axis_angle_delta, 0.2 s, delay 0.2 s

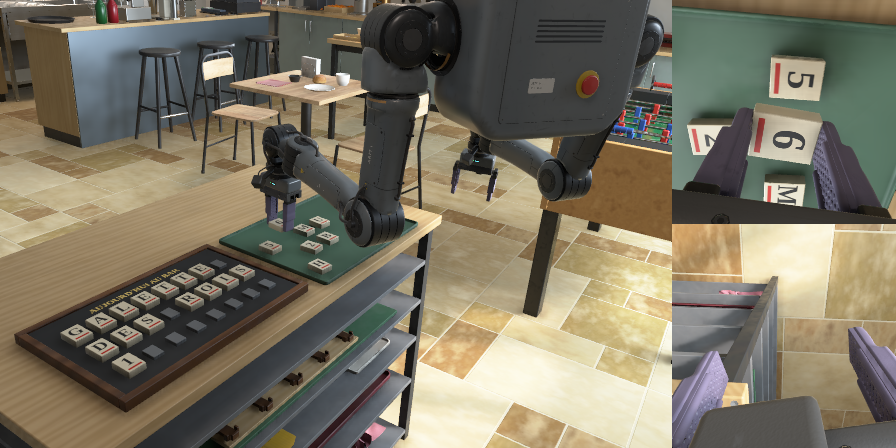R 509 -265 59, 7 0 -100, -67 -74 -5, 94. L 401 347 75, 1 0 -100, 88 48 1, 46. Base. Camera -928 718 688, 85 -33 -41, -34 -94 5

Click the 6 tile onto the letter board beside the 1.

right position: 0.0 0.0 0.0
left position: -7.8 6.9 0.4; rotation: -0.08 0.04 1.00 1.2; gripper: 4.2
base: 0.0 0.0 0.0
